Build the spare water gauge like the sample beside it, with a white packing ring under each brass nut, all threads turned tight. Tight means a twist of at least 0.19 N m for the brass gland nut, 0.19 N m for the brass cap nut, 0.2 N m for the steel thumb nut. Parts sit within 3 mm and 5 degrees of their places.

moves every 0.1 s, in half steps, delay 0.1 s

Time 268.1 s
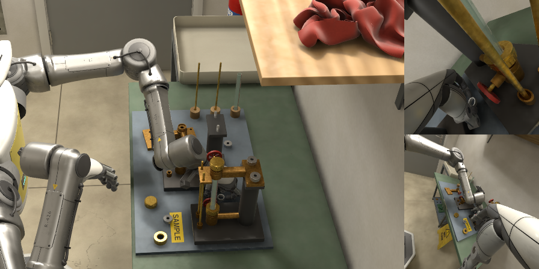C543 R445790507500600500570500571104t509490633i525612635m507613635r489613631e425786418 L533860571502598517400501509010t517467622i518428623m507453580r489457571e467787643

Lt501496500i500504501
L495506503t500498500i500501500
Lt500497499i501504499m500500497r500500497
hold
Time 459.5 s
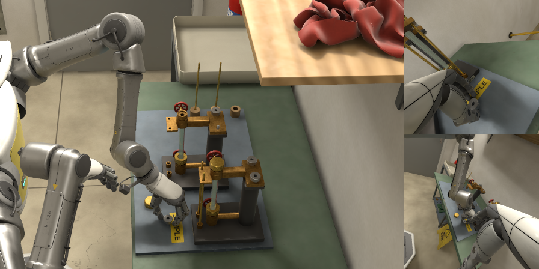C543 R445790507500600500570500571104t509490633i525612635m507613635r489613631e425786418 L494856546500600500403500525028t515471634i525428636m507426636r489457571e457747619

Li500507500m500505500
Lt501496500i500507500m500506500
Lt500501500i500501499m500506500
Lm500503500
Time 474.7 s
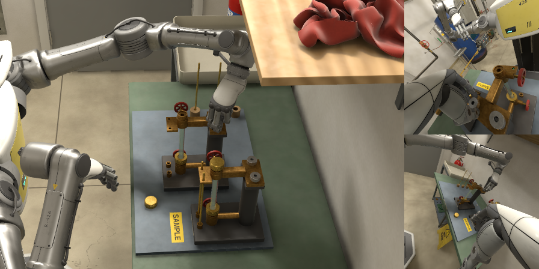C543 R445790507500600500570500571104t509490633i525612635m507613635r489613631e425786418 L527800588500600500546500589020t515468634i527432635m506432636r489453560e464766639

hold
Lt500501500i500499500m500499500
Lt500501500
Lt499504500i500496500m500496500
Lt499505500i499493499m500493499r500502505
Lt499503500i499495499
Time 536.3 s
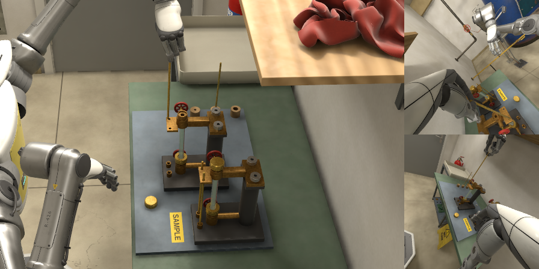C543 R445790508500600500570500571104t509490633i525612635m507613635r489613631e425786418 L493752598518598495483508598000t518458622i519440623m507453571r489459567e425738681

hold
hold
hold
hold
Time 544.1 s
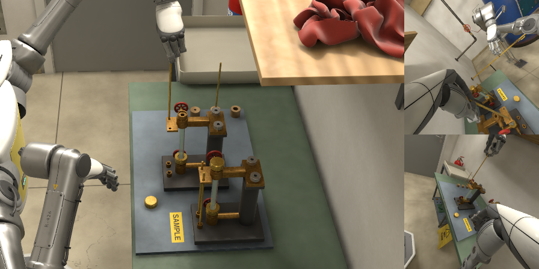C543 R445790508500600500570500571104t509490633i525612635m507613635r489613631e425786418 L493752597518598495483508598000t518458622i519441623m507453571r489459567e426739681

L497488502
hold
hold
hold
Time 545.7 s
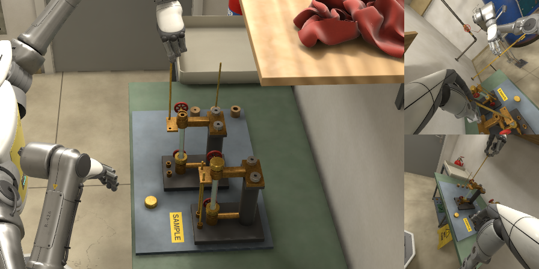C543 R445790508500600500570500571104t509490633i525612635m507613635r489613631e425786418 L493752597518598495483508598000t518458622i519441623m507453571r489459567e425738680

hold
hold
hold
hold
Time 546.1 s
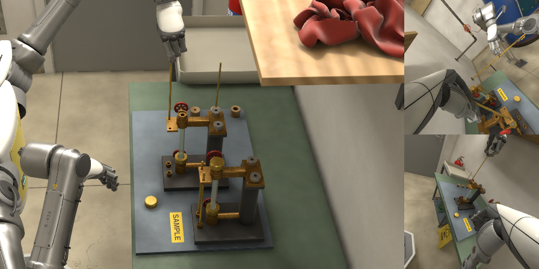C543 R445790508500600500570500571104t509490633i525612635m507613635r489613631e425786418 L493752597518598495483508598000t518458622i519441623m507453571r489459567e425738680

hold
hold
hold
hold
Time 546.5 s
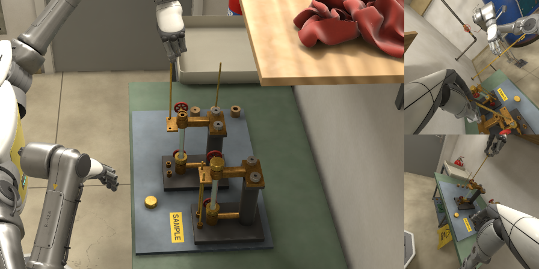C543 R445790508500600500570500571104t509490633i525612635m507613635r489613631e425786418 L493752597518598495483508598000t518458622i519441623m507453571r489459567e425738680

hold
hold
hold
hold
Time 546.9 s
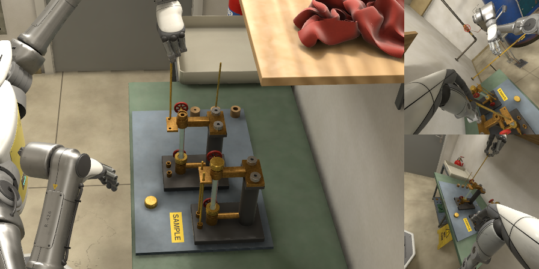C543 R445790508500600500570500571104t509490633i525612635m507613635r489613631e425786418 L493752597518598495483508598000t518458622i519441623m507453571r489459567e425738680

hold
hold
hold
hold
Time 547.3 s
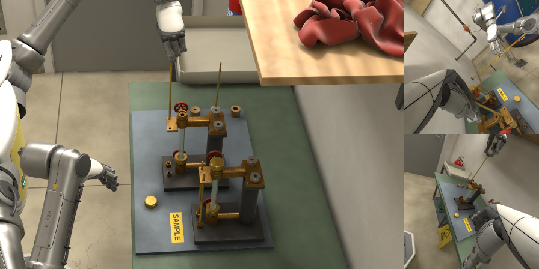C543 R445790508500600500570500571104t509490633i525612635m507613635r489613631e425786418 L493752597518598495483508598000t518458622i519441623m507453571r489459567e425738680

hold
hold
hold
L495498503
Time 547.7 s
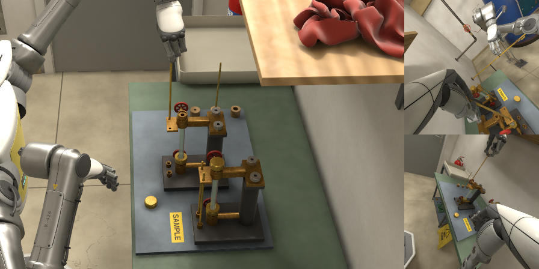C543 R445790508500600500570500571104t509490633i525612635m507613635r489613631e425786418 L493752597518598495483508598000t518458622i519441623m507453571r489459567e425738680

hold
L495500503
L495500503
L495500503
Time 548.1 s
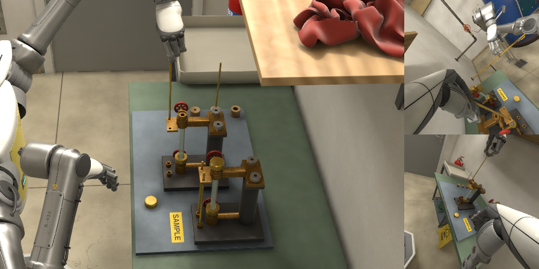C543 R445790508500600500570500571104t509490633i525612635m507613635r489613631e425786418 L493752597518598495483508598000t518458622i519441623m507453571r489459567e425738681

L495502503
L497504502
hold
L498502501
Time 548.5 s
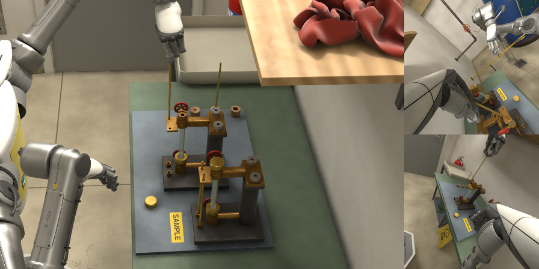C543 R445790508500600500570500571104t509490633i525612635m507613635r489613631e425786418 L493753598518598495483508598000t518458622i519441623m507453571r489459567e425738681

L497504502
hold
hold
hold
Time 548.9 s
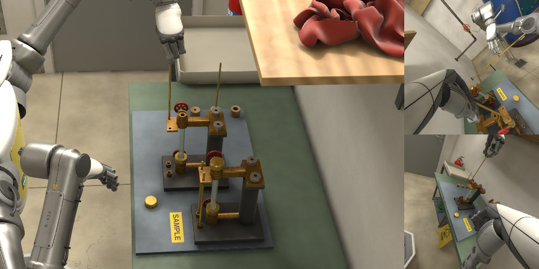C543 R445790508500600500570500571104t509490633i525612635m507613635r489613631e425786418 L493754598518598495483508598000t518458622i519441623m507453571r489459567e425739682

L498504501
L498510501
L497514502
L497514502
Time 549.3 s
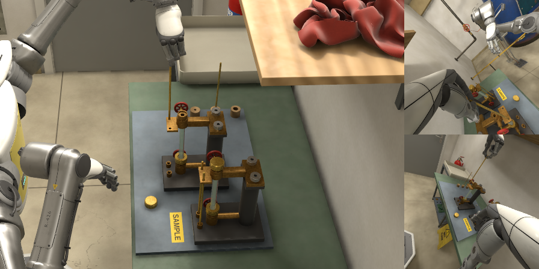C543 R445790508500600500570500571104t509490633i525612635m507613635r489613631e425786418 L493755597518598495483508598000t518458622i519441623m507453571r489459567e425739682

L497512502
L497512502
hold
hold
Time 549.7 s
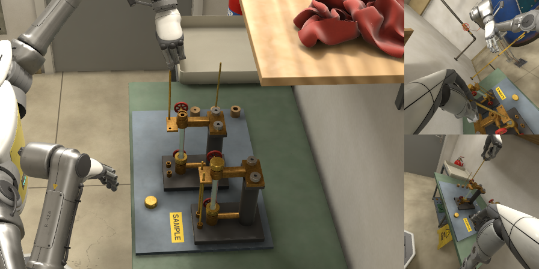C543 R445790508500600500570500571104t509490633i525612635m507613635r489613631e425786418 L493759597518598495483508598000t518458622i519441623m507453571r489459567e425741683

hold
L497508502
L497520502
L498534501e500508507
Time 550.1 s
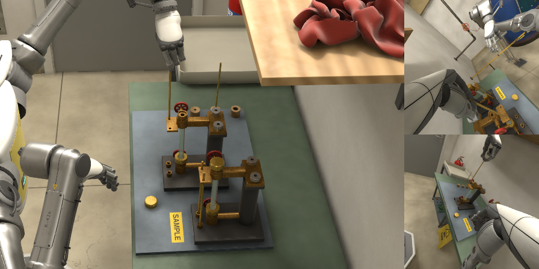C543 R445790508500600500570500571104t509490633i525612635m507613635r489613631e425786418 L493761598518598495483508598000t518458622i519441623m507453571r489459567e425742684

L498542501
L497550502
L497556502
L499558503
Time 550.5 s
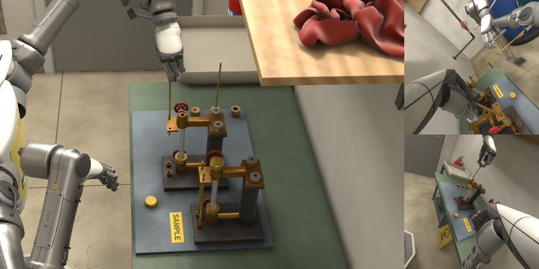C543 R445790508500600500570500571104t509490633i525612635m507613635r489613631e425786418 L493770597518598495483508598000t518458622i519440623m507453571r489459567e425744686

L499558503e503518510
L497558502e502514508
L496558500500500500500
L497556502
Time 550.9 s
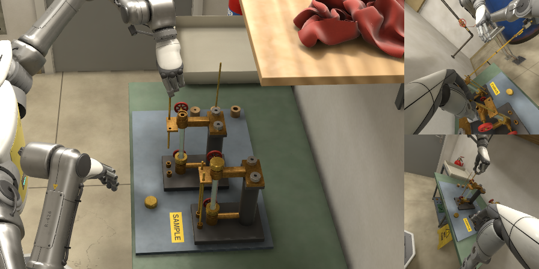C543 R445790508500600500570500571104t509490633i525612635m507613635r489613631e425786418 L493783598518598496483508598000t518458622i519441623m507453571r489459567e425748689

L498554504
L497542502
L497528502
L498518501
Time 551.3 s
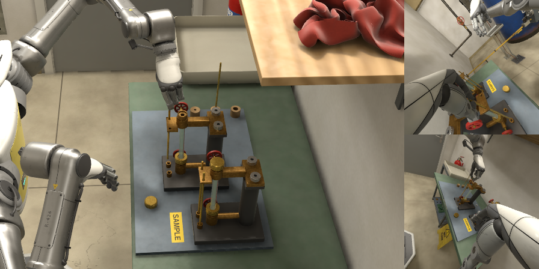C543 R445790508500600500570500571104t509490633i525612635m507613635r489613631e425786418 L493794598518598495483508598000t518458622i519440623m507453571r489459567e425752691

L498516501
hold
hold
hold
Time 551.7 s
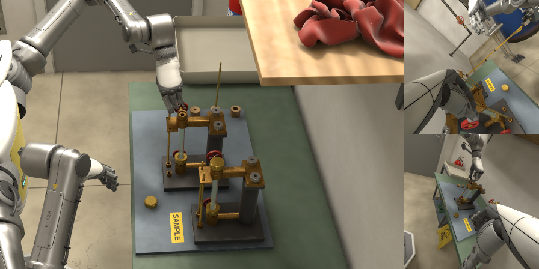C543 R445790508500600500570500571104t509490633i525612635m507613635r489613631e425786418 L493797598518598495483508598000t518458622i519441623m507453571r489459567e426754692

L496502500
L496504500
L498506501e502496496
L498506501
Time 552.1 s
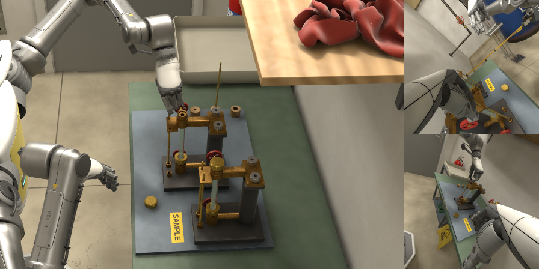C543 R445790508500600500570500571104t509490633i525612635m507613635r489613631e425786418 L493798598518598495483508598000t518458622i519441623m507453571r489459567e426754692

L497506499
L496506500
L497508502
L497508502
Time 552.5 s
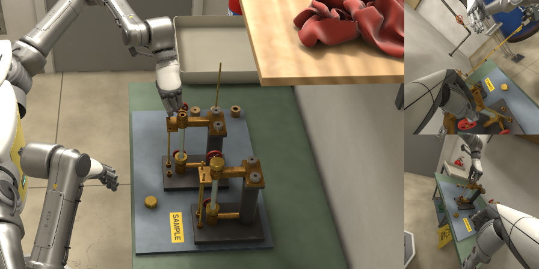C543 R445790508500600500570500571104t509490633i525612635m507613635r489613631e425786418 L493800597518598495483508598000t518458622i519441623m507453571r489459567e426753692

L498508501
L497508499
hold
hold
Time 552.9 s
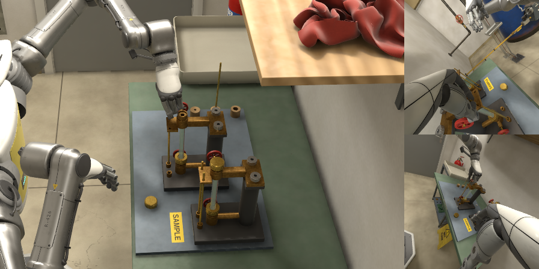C543 R445790508500600500570500571104t509490633i525612635m507613635r489613631e425786418 L493802597517598496483508598000t518458622i519441623m507453571r489459567e426754692

hold
Lt501497499i501503499
Lt500500501i500501500
Lt500501500i500499500
hold
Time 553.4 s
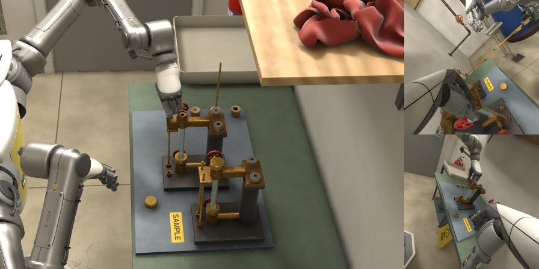C543 R445790508500600500570500571104t509490633i525612635m507613635r489613631e425786418 L493802597518598495483508598000t518459623i519440624m507453571r489459567e426754692

Lt500501499i500499499
Li500499499
Lt499505500i499495500
Lt499505500i499495500m500500504r500499502
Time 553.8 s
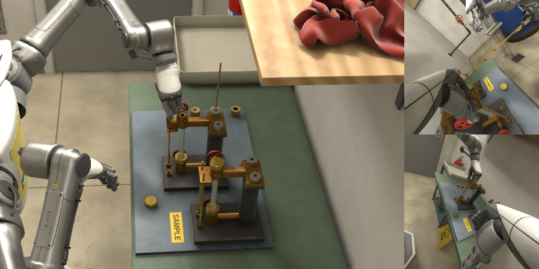C543 R445790508500600500570500571104t509490633i525612635m507613635r489613631e425786418 L493802597518598495483508598000t518460622i519438623m507453571r489459567e426754692

Li499496501m500500506r500498503
Lm500500507r500498504
L497492502t500501500m500500502
L497480502m499500502
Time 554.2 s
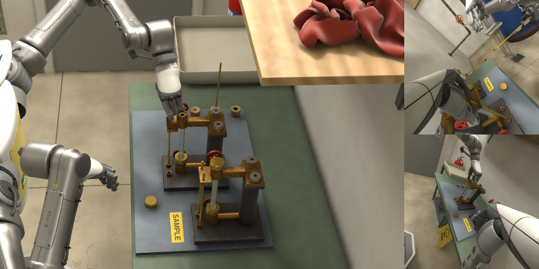C543 R445790508500600500570500571104t509490633i525612635m507613635r489613631e425786418 L493802597518598495483508598005t517465622i518433624m507453578r489457570e426754692

L498470501m499500502
L498466501
L497474502
L497488502
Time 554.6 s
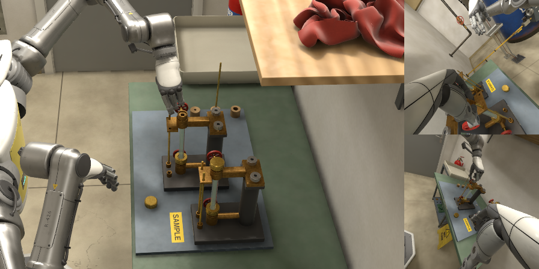C543 R445790508500600500570500571104t509490633i525612635m507613635r489613631e425786418 L493796597518598495483508598006t517465622i518433624m506453579r489457571e426753691

hold
L498498501
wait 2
L497484502t500501500i500499500
L500468507500498500500
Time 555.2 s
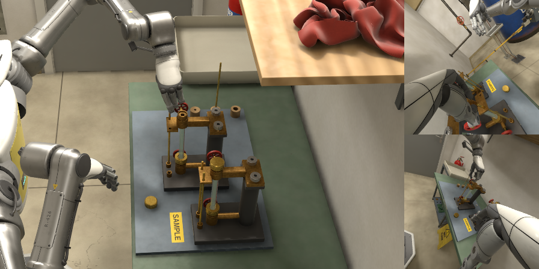C543 R445790508500600500570500571104t509490633i525612635m507613635r489613631e425786418 L493795597518598495483508598006t517465622i518433624m506453579r489457571e426752691

L510456526500494500500
L526456550500488500500m500500501e486488503
L540476574500482500500
L549496589500476500500
